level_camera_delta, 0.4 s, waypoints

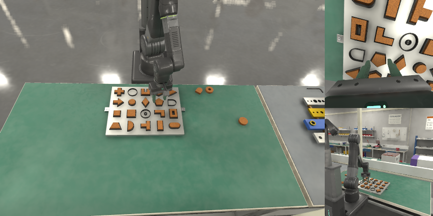R 41 799 646, 0 100 0, -93 0 -36, 50. Base. Camera 853, 6 80 59, 100 -7 0

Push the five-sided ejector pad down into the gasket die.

R499498499500500500468
